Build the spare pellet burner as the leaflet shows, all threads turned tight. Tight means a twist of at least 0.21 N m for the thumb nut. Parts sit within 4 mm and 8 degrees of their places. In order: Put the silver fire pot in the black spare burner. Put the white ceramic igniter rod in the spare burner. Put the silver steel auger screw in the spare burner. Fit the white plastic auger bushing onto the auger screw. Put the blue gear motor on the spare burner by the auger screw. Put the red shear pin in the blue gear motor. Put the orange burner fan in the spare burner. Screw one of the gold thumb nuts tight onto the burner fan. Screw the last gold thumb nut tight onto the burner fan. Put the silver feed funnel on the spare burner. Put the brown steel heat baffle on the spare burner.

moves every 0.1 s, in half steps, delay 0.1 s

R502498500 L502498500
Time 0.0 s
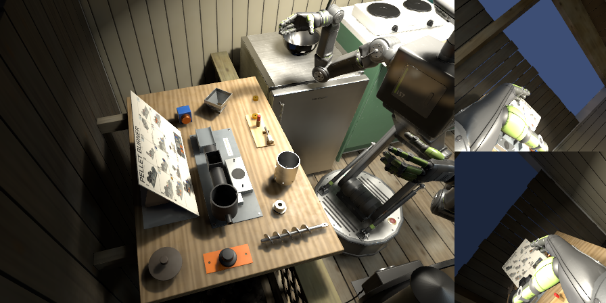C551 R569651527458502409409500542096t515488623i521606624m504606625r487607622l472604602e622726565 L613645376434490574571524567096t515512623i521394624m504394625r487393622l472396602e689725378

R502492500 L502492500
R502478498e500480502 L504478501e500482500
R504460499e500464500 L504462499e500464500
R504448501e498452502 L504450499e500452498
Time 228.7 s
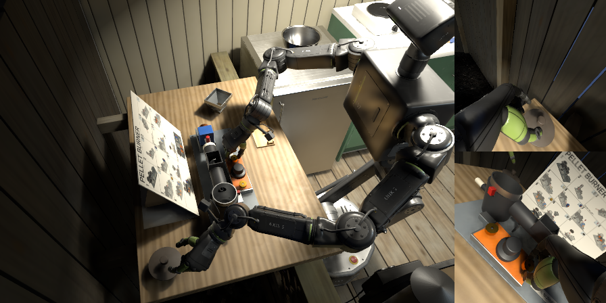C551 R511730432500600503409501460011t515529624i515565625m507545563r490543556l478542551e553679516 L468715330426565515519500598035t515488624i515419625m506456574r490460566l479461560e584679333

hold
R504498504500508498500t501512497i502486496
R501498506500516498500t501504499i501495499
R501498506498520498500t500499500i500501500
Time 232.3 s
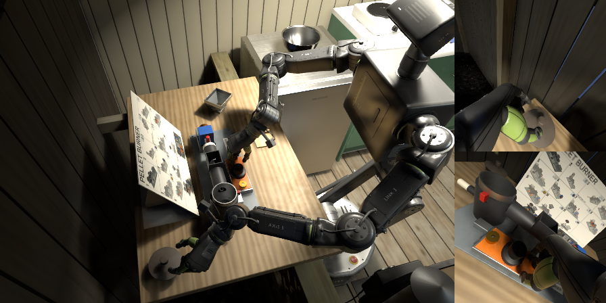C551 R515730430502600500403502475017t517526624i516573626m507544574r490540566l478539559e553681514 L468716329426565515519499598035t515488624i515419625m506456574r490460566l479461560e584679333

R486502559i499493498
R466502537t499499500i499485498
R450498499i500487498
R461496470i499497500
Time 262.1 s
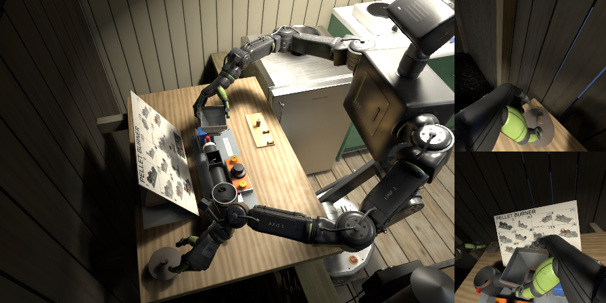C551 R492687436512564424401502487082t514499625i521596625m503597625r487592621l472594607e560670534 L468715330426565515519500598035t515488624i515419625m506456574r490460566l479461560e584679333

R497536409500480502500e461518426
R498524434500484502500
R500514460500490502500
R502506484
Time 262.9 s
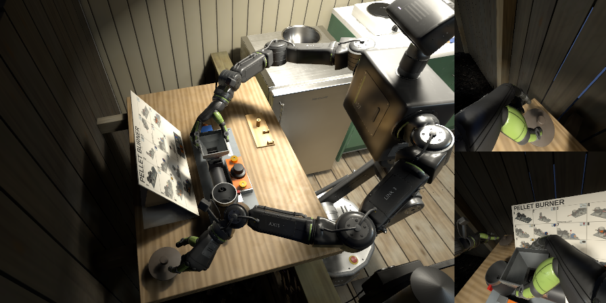C551 R491694420521564426403501474082t514499624i521596626m504597625r488592622l471596607e554673522 L468715330426565515519500598035t515488624i515419625m506456574r490460566l479461560e584679333

Rt501531499i500482501r501496500l501502499
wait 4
R504496504
hold
R504498504
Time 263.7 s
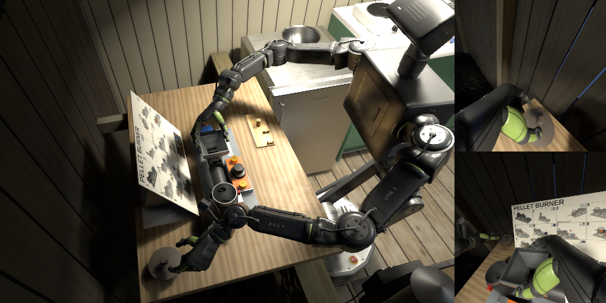C551 R491694421520564426403501474082t514499624i521596626m504597625r488592622l472596606e554673522 L468715330426565515519500598035t515488624i515419625m506456574r490460566l479461560e584679333

hold
hold
Rt502532499i499483501m500490500r500496500l501500500
R504500500496500498500
R504502500494502497500
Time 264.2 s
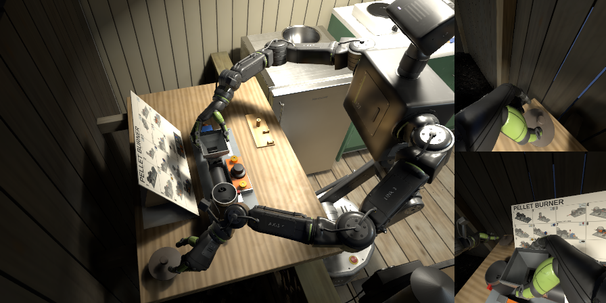C551 R492694421521563425403502474082t514499624i521596626m504597625r488592621l472596607e554674522 L468715330426565515519500598035t515488624i515419625m506456574r490460566l479461560e584679333

R504506502496502498500
R504506502498502498500
R502508502
R502508500498500500500
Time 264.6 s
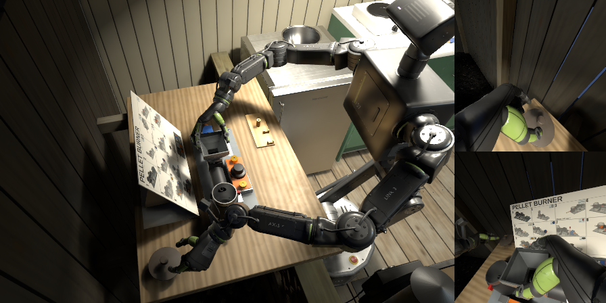C551 R492696421521562424403503476082t514499624i521596626m504597625r488592621l472596607e555675522 L468715330426565515519500598035t515488624i515419625m506456574r490460566l479461560e584679333

R502508500
R504508500
R504508502t503531499r500495501l500501500
R504508502
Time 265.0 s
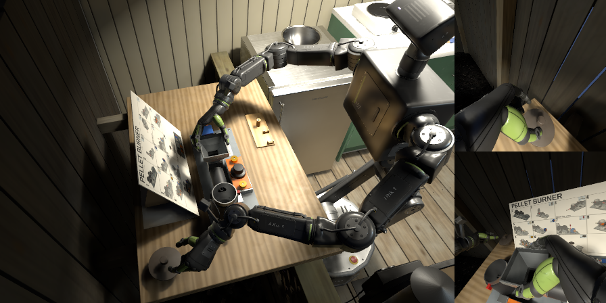C551 R492699421521561424403503475082t515499625i521596626m504597625r488592622l472596606e555677522 L468715330426565515519500598035t515488624i515419625m506456574r490460566l479461560e584679333

R502506502
R502506500
Rr500497500l500501500
hold
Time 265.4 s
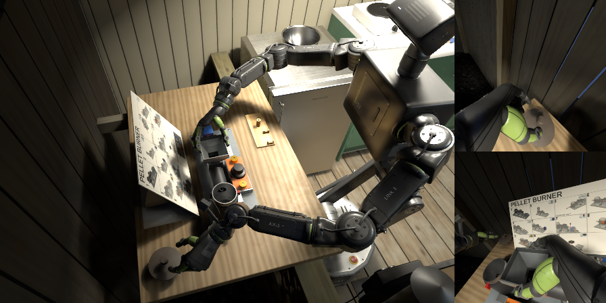C551 R492700421521561424403502475082t516499625i521596626m504596625r487591622l472596607e555678522 L468715330426565515519500598035t515488624i515419625m506456574r490460566l479461560e584679333

Rt500532499l500498501
Ri499482501r501497500l501500500
R502498502500500500500
Rt499532499l500499500
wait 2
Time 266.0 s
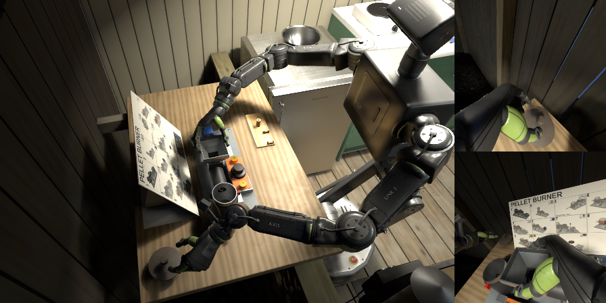C551 R492700421521561424403502475082t516499625i521596626m504596625r488591622l472594607e555678522 L468715330426565515519500598035t515488624i515419625m506456574r490460566l479461560e584679333

Rt500528499i499484501l500497501 Lt500498500i500502500
R502500500t500513501i500493501m500496500r500499500l500499501 Lt500495500i500505500
Rt500499500i500501500m500501500r500501500l500501500 Li500505500
R504502500t500498500i500503500m500503500r500503500l501502499 Lt500496500i500505500
Rt500496500i500504500m500505500r500505500l501505498 Lt500499500i500502500
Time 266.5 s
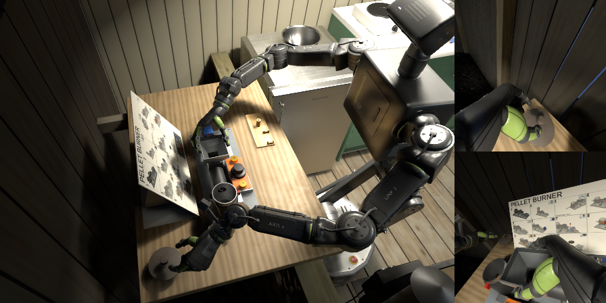C551 R492700421521561424403502475087t516496624i522598626m504598625r488593622l472594607e555678522 L468715330426565515519500598028t515483624i515424625m506456574r490460566l479461560e584679333

Rt500489498i500511497m500512498r500514499l500515492 Lt501491499i501509499m500500499r500500499l500500499
Rt500486496i499513496r500513498l499516491 Lt500499500i500502500m500500501r500501500l500499500
Rt500491497i499508497r500512498 Lt501491499i501509499m500500499r500500499l500500499
Rt499497499i500502499l500502498 Lt499502500i499496500m500500501r500500501l500500501
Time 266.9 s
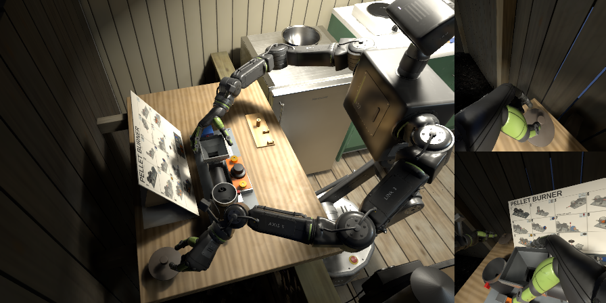C551 R492701421521561424403502475096t516484621i521611622m504609623r488607620l472609599e555678522 L468715330426565515519500598021t516479624i516429625m507456574r490460566l479461559e584679333

hold
Rl500499501
Rt500501500
R502496500
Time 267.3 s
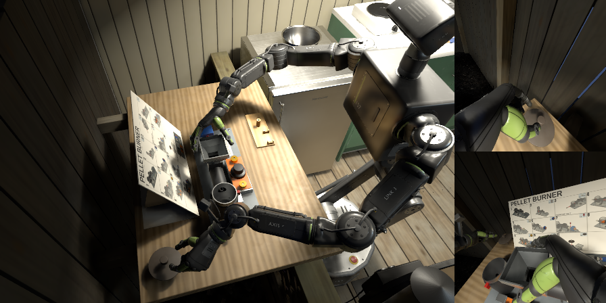C551 R492701421521561424403502475096t515484622i521609622m504610623r488610620l472608599e555678522 L468715330426565515519500598024t515480624i515426625m507456574r490460566l479461560e584679333

R502492502
R502488504
R501478510
R498468516500502500500
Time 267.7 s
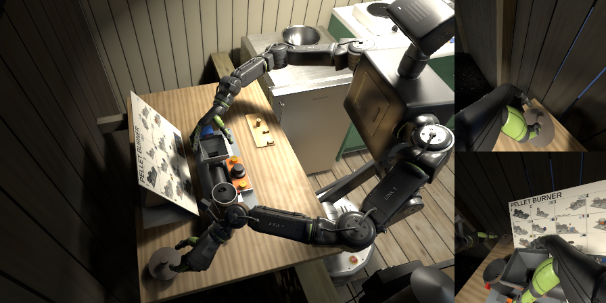C551 R491698421521561424403502475096t515484621i521609622m504610623r488610620l472608600e555677523 L468715330426565515519500598024t515480624i515425625m507456574r490460566l479461560e584679333

R491464529500508500500
R482468542498516500500
R470478563498526500500
R460488580496536502500
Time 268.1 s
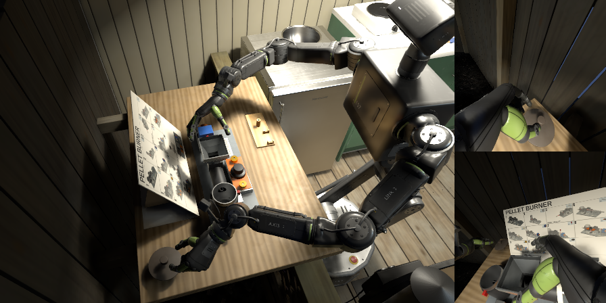C551 R487692430512561421401502487096t515484621i521609622m504610623r488610620l472608600e557674528 L468715330426565515519500598024t515480624i515425625m507456574r490460566l479461560e584679333

R461494593496544502500 L498504504
R468500599496546502500 L491512505
R486500603494546501500 L479526506
R508500603494546501500e549508557 L469540507
